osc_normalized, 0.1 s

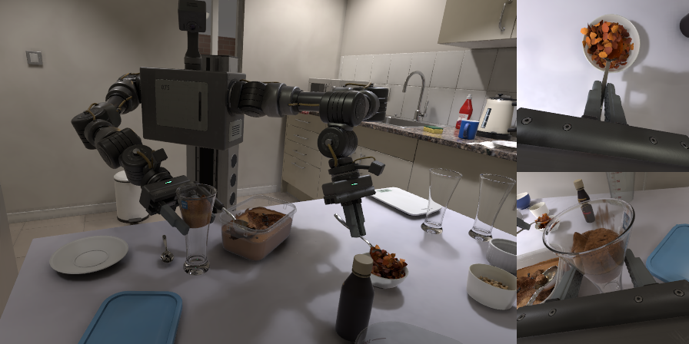R 603 339 112, 28 88 -38, 95 -30 0, 60. L 431 653 81, 24 36 -90, 71 -70 -8, 7. Camera 1111 634 404, -91 -30 -29, -33 94 6

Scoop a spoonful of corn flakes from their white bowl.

[0.000, 0.000, 0.000, 0.000, 0.000, 0.000, 0.08, 0.001, -0.002, 0.012, 0.014, 0.007, 0.000, 1.00]
